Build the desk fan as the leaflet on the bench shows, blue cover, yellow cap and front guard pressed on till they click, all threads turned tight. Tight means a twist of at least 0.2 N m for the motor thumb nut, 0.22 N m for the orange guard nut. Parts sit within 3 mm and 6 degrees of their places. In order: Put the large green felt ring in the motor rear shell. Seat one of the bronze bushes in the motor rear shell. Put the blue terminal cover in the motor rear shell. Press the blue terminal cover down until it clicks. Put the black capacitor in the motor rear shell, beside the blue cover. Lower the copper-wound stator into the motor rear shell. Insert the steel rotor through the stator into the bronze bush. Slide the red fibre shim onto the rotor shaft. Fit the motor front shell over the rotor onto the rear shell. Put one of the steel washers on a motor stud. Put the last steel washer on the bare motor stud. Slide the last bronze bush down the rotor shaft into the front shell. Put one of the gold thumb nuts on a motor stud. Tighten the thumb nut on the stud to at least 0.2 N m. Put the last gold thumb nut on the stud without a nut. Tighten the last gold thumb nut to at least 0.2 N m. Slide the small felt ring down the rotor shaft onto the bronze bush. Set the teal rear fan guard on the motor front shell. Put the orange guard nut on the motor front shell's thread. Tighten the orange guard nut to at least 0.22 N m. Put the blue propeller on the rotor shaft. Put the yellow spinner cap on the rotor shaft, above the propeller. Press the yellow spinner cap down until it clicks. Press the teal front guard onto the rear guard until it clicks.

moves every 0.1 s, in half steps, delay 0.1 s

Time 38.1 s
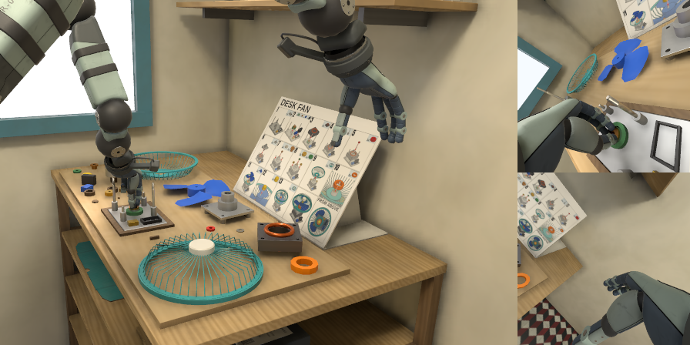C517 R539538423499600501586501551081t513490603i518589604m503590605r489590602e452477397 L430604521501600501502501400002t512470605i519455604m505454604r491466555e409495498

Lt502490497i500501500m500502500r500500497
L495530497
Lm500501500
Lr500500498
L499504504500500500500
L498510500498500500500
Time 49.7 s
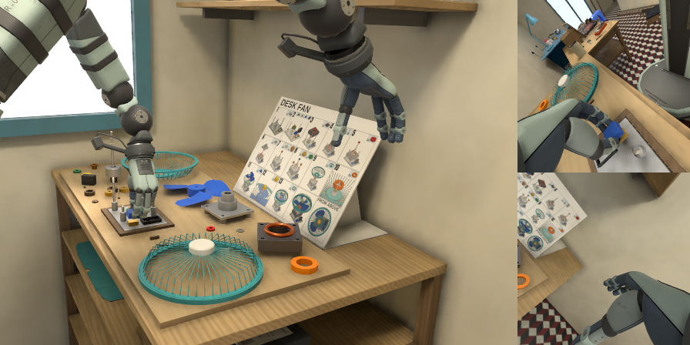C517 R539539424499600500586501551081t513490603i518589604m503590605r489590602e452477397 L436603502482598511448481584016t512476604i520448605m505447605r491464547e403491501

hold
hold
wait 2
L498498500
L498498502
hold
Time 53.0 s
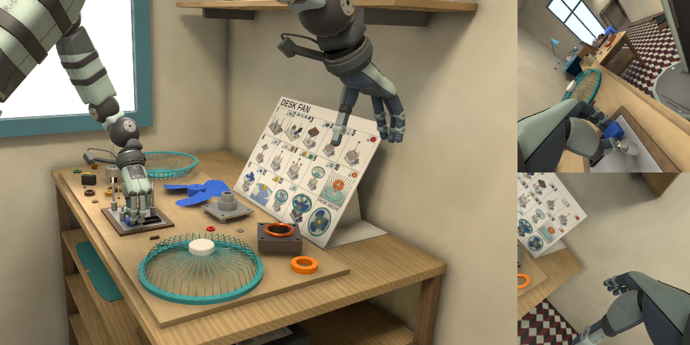C517 R539538424499600500586501551081t513490603i518589604m503590605r489590602e452477397 L434606503499600496447503585017t512477604i520447606m505446605r491464547e396499512

Lt500501500i500499500m500499500
Lt500502500i500498500m500498500
hold
Lt500500499
Lt500499500i500498500r500501504
Li500498499
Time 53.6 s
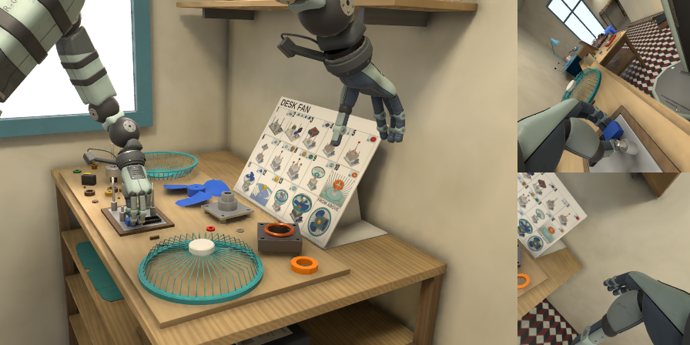C517 R539538424499600500586501551081t513490603i518589604m503590605r489590602e452477397 L434607504498600496447502585022t512479604i520444606m505444605r491464547e396499512

Li500499499r500501504
Lr500501504
Lr500501504
hold
hold
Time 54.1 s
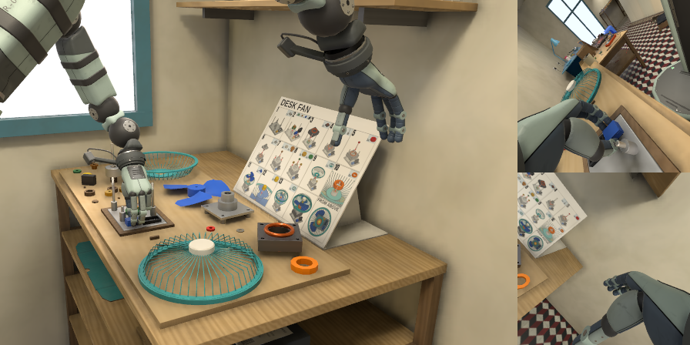C517 R539538424499600500586501551081t513490603i518589604m503590605r489590602e452477397 L434607504499600496447502585022t512478604i520443605m505443605r491466554e396499512

Li500501500
L499498496
hold
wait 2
L498492498
L497484496
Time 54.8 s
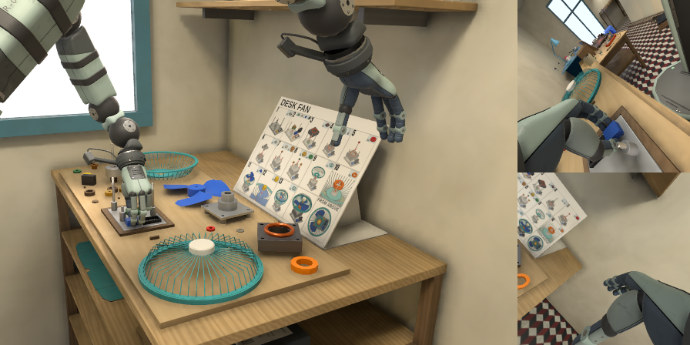C517 R539538424499600500586501551081t513490603i518589604m503590605r489590602e452477397 L434607503499600496447502585021t512478604i520444605m505443605r491466555e396499512

L495480495504500497500
L493482495507500496500
L495488497507500496500
hold
hold
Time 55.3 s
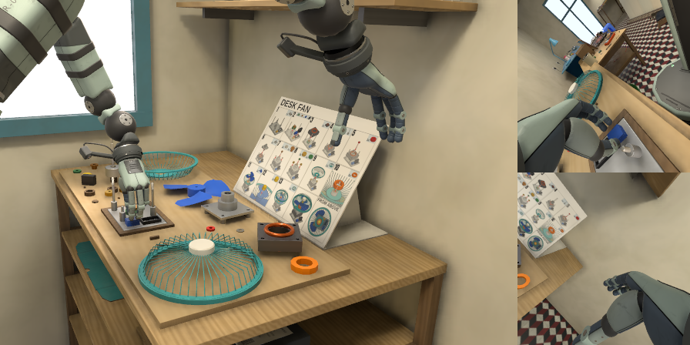C517 R539538424499600500586501551081t513490603i518589604m503590605r489590602e452477397 L433603503501600500447500585021t512478604i520444605m505443605r491466555e395495510

Lt500499500i500501500m500502500
Lt500496500i500505500m500505500
Lt500496500m500505500
Lt500496500i500505500m500505500
Lt500496500i500505500m500505500
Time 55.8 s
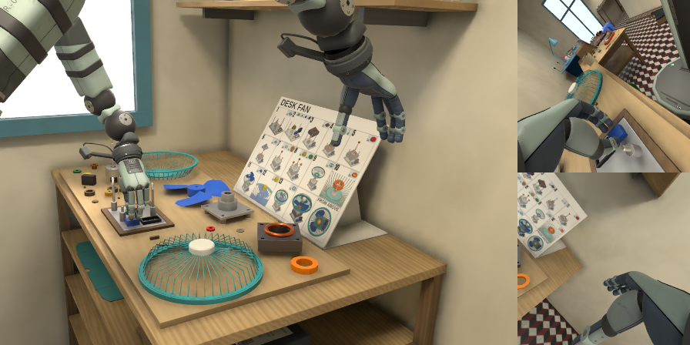C517 R539539424499600500586501551081t513490603i518589604m503590605r489590602e452477397 L434603503501600500447500585015t512475604i520447605m505447605r491466555e395495510

Lt500496500i500504500m500504500
Lt500496500
Lt500497499i500502499m500502499
Lt501493498i499504499m500504498r500500498
L497502496t500501500i500499500m501500500r500500501
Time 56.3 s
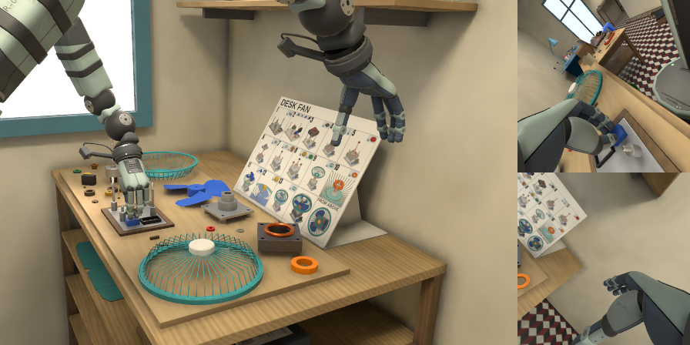C517 R539538424499600500586501551081t513490603i518589604m503590605r489590602e452477397 L434603503501600500447500585004t513469604i520453605m505453605r491466555e395495510

L498504498t500498500i500501500m500501500r500500501
L500506498t500495498i500502499m500502499r500500499
L500508498t501492498i499504499m499504499
L498510498t500503501i500498501m500498501r500500501
L498512500
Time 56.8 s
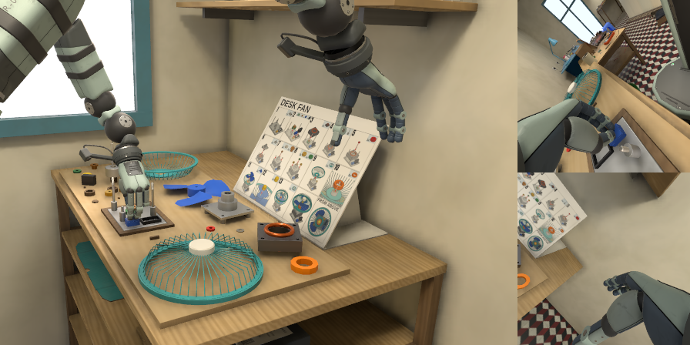C517 R539538424499600500586501551081t513490603i518589604m503590605r489590602e452477397 L434604503501600500447500585000t513464603i519456604m505456604r491466554e395496510

L498514500t499506502i501496501
L498518500t499507502m501496501
L498520500t499507503i501495502
L496524501t499508503i501494502m500496502
Lt499507502i501495502
